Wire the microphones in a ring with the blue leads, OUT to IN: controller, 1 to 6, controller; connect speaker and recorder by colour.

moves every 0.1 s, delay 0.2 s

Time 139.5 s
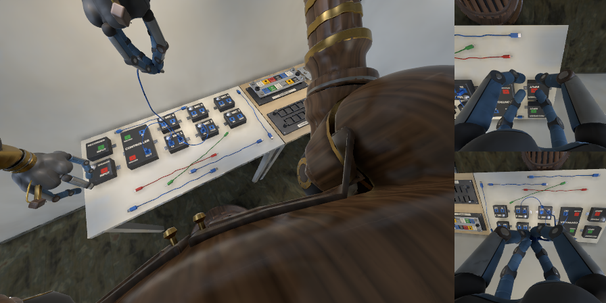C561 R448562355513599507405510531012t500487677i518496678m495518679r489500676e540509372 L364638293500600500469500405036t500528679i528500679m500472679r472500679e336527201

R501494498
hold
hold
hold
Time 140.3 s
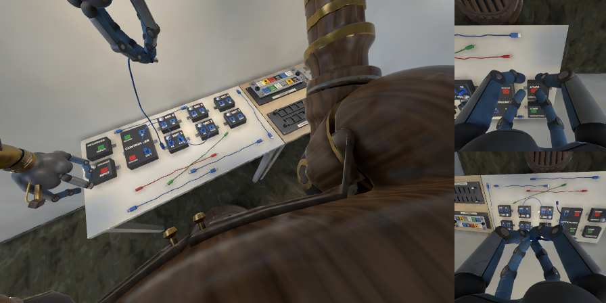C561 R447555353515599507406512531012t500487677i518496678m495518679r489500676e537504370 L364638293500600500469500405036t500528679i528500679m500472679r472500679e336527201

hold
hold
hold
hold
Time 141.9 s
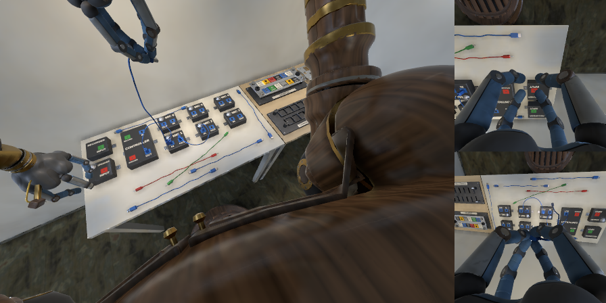C561 R447555353515599507406512531012t500487677i518496678m495518679r489500676e537504370 L364638293500600500469500405036t500528679i528500679m500472679r472500679e336527201

hold
hold
hold
hold
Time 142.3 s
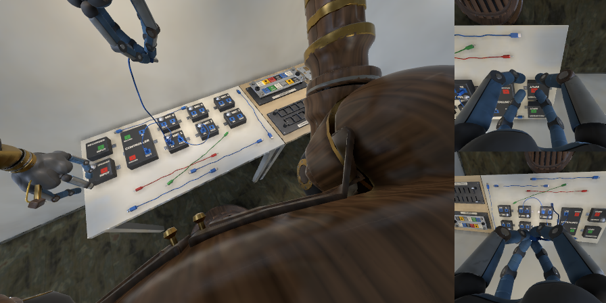C561 R447555353515599507406512531012t500487677i518496678m495518679r489500676e537504370 L364638293500600500469500405036t500528679i528500679m500472679r472500679e336527201

hold
hold
hold
hold
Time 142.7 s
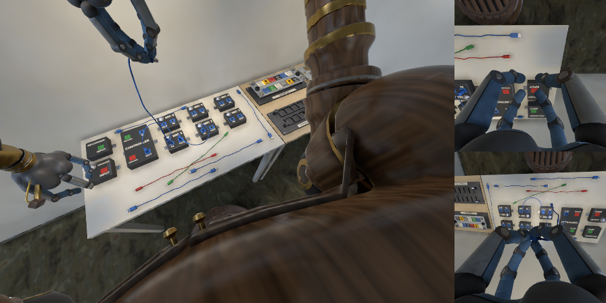C561 R447555353515599507406512531012t500487677i518496678m495518679r489500676e537504370 L364638293500600500469500405036t500528679i528500679m500472679r472500679e336527201

hold
hold
R503499499
R510499498
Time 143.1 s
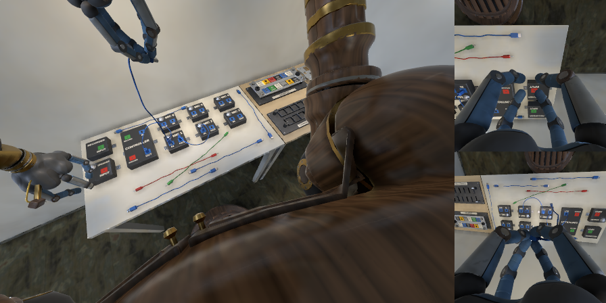C561 R447555353515599507406512531012t500487677i518496678m495518679r489500676e537504370 L364638293500600500469500405036t500528679i528500679m500472679r472500679e336527201

R520499496500500501500
R534498494499500503500 L502499500
R546497493498500504500e548505504
R553498496497500505500e556509502 L505498501
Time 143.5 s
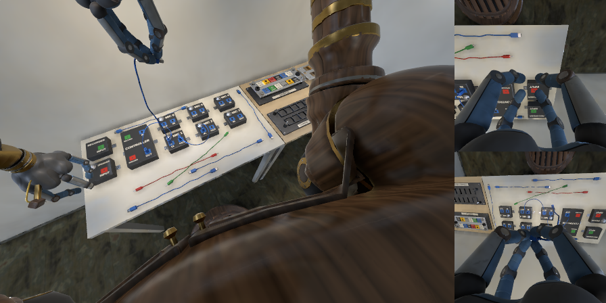C561 R453555352514599507405511531012t500487677i518496678m495518679r489500676e541505370 L365638293500600500469500405036t500528679i528500679m500472679r472500679e336527201

R555499500497500504500e558515502 L509498503t500503500i503500500m500497500r497500500
R555500510497500504500e558521500 L520499509502500500500t500507500i507500500m500493500r493500500
R554502518497500503500e558525498 L532498516503500499500t500506500
R555503524497500503500e556529496 L544497523503500499500
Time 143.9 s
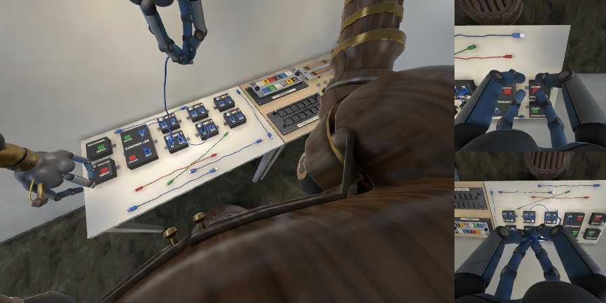C561 R475554351507600505405505530012t500487677i518496678m495518679r489500676e565508371 L367638294500600501470501405039t500530679i529500679m500471679r471500679e335527202

R555503527498500503500e554531493 L552496528504500499500
R555503527498500503500e551532490 L557497528505500498500
R555503526498500502500e546532488 L556497528505500498500
R553502525498500502500e544530485 L555496527505500498500
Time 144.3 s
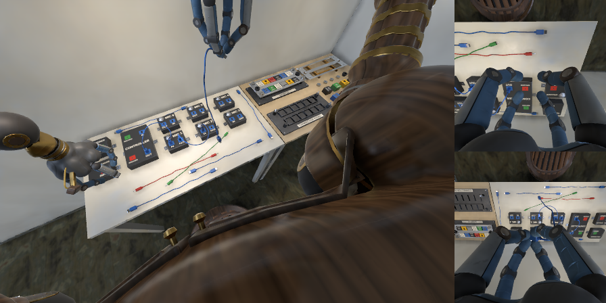C561 R498556362501600501405500530012t500487677i518496678m495518679r489500676e592520368 L387637305502600506470507405049t500535679i534500679m500466679r465500679e334528216

R551503525498500503500e543521478 L554496526505500498500
R551503525498500503500e546503465 L554497526505500498500
R550502524499501502500e544487456 L554498527505500498500
R541501519500501502500e532483461 L552502528504500499500
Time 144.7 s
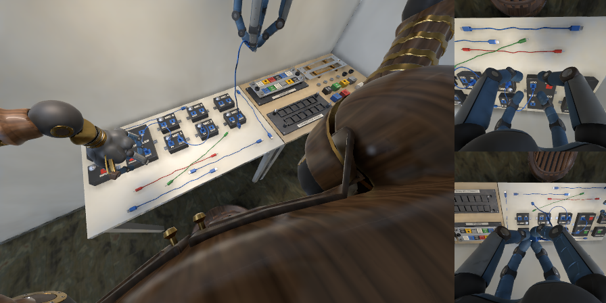C561 R520558374495600497405496530012t500487677i518496678m495518679r489500676e613533360 L411636318504599513470514406049t500535679i535500679m500465679r465500679e335530239

R529500513500500501500e520486472 L550508528504500499500
R514500507e509486483 L547516528504500499500
R503500501500500500500e503489491 L544520528503500500500
Re500493496 L543522528503500501500
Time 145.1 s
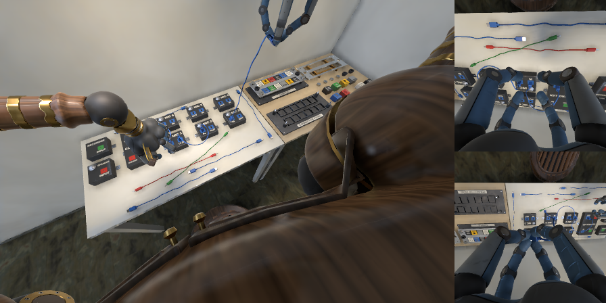C561 R536558382492600496405494531012t500487677i518496678m495518679r489500676e627528343 L433638331505598519471519406049t500535679i535500679m500465679r465500679e342534267

R500499498 L543523527503500501500
L540523524503500501500
L534522521503500501500e529523535
L522523514e522519524
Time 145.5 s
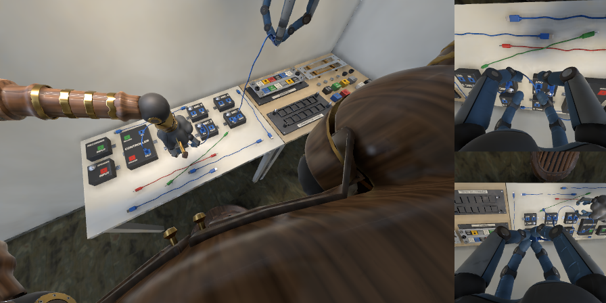C561 R537558382493600496405494530012t500487677i518496678m495518679r489500676e629524340 L451647342503598522471522407049t500535679i535500679m500465679r465500679e357544292

L511524507e511518513
L503524502e504518506
R498498498 L500523499e501517503
L498521499
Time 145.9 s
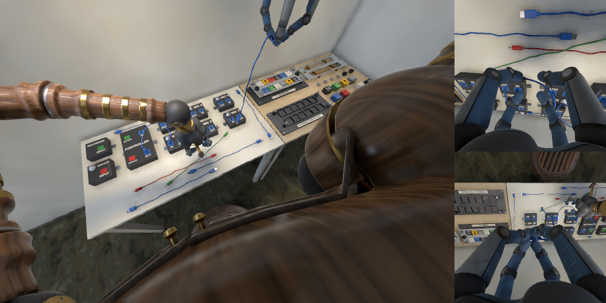C561 R536559382492600496405494531012t500487677i518496678m495518679r489500676e629524340 L462660350502597524470523407049t500535679i535500679m500465679r465500679e367553303

L498516500501500500500
L497505502
L495494505
L493484508
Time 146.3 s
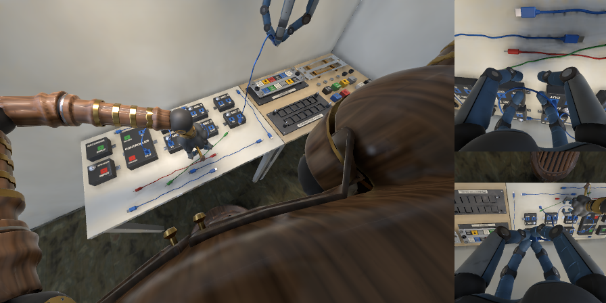C561 R536559382492600496405494531012t500487677i518496678m495518679r489500676e629524340 L462667350502597524470524408049t500535679i535500679m500465679r465500679e368560305

L492478511e496483496
L491476513e497482496
L491476514e497484496
L491477515e497487496
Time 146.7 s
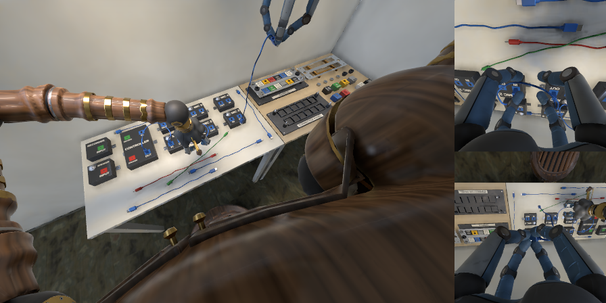C561 R536559382492600496405494531012t500487677i518496678m495518679r489500676e629524340 L459661355502597525470524408049t500535679i535500679m500465679r465500679e366556303

L491478516e497489496
L489482518e500491498
L488483520e498492497
L488487522e501496500
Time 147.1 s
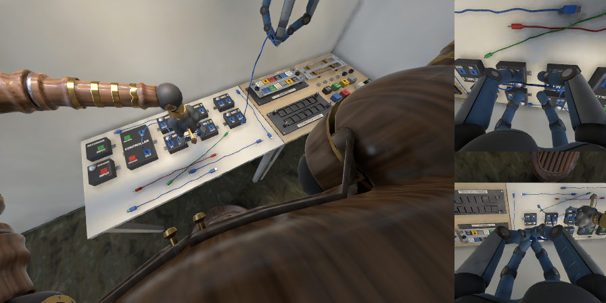C561 R536559382492600496405494531012t500487677i518496678m495518679r489500676e629524340 L455651362502597524470524408049t500535679i535500679m500465679r465500679e365549301

L488490523e500498500
L487493524e502501502
L487496523e503503503
L487499524e502506503
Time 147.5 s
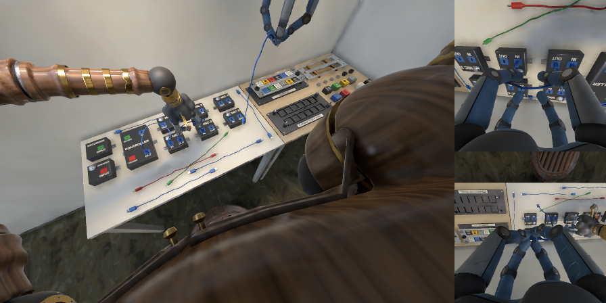C561 R536558382492600496405494531012t500487677i518496678m495518679r489500676e629524340 L449646373503597524470524408049t500535679i535500679m500465679r465500679e365546300

L487502524e504508505
L487506523e504509505
L487509522e505511506
L487511521
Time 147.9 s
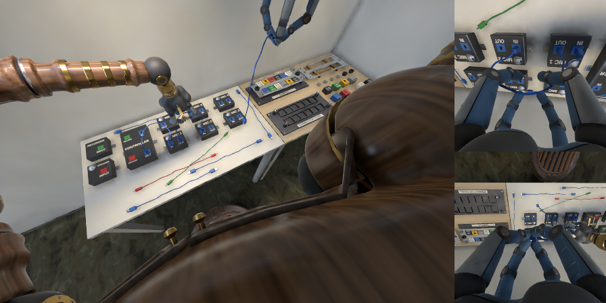C561 R536558382492600496405494531012t500487677i518496678m495518679r489500676e629524340 L444646384503597524470524408049t500535679i535500679m500465679r465500679e366548301

L489512519
L492510513
L495506507
L497502503
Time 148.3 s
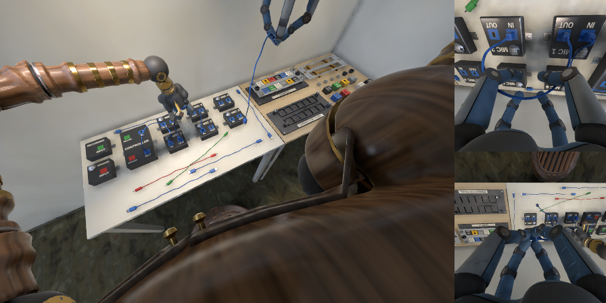C561 R536558382492600496405494531012t500487677i518496678m495518679r489500676e629524340 L439651393503597524470523407049t500535679i535500679m500465679r465500679e367553303

hold
hold
hold
hold
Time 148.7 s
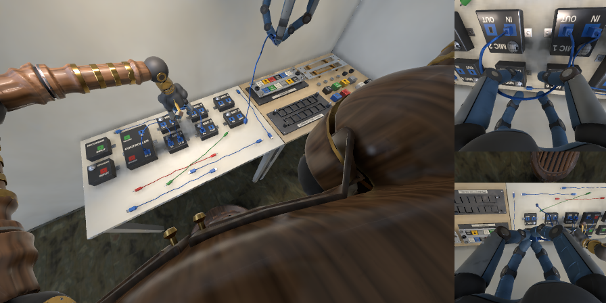C561 R536558382492600496405494531012t500487677i518496678m495518679r489500676e629524340 L438652395502597524470524408049t500535679i535500679m500465679r465500679e368554304

hold
R499499497 L499499498
R498498497 L498499498
R498498497
hold
L500499498
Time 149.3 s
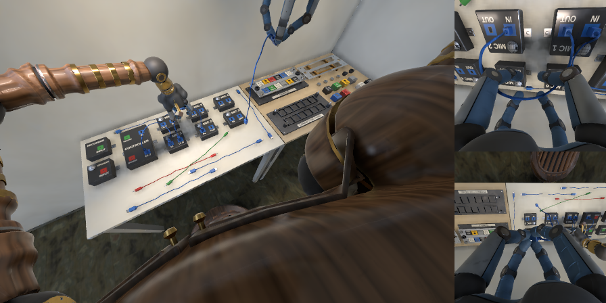C561 R536558381492600496405494531012t500487677i518496678m495518679r489500676e629524340 L437652395502597524470524408049t500535679i535500679m500465679r465500679e367554304

hold
hold
L502494494
L505489488e500491499
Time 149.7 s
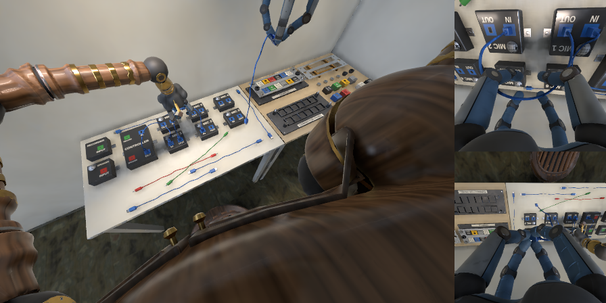C561 R536558381492600496405494531012t500487677i518496678m495518679r489500676e629524340 L437652395502597524470524408049t500535679i535500679m500465679r465500679e367554304

L507484484
L509480481499500499500
L509479480496500498500
L508479481494501497500
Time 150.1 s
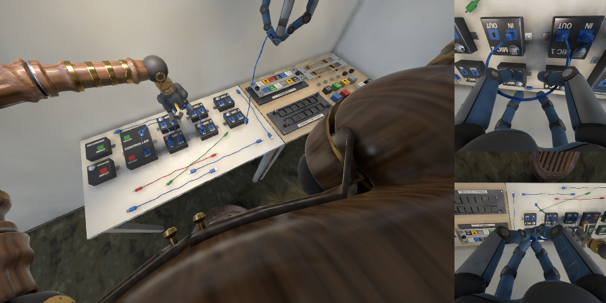C561 R536558381492600496405494531012t500487677i518496678m495518679r489500676e629524340 L439648391502597525470524408049t500535679i535500679m500465679r465500679e367550302

L508479482491501495500e500493499
L508478484490501495500e501494500
L507475487491501496500
L505472490493500496500
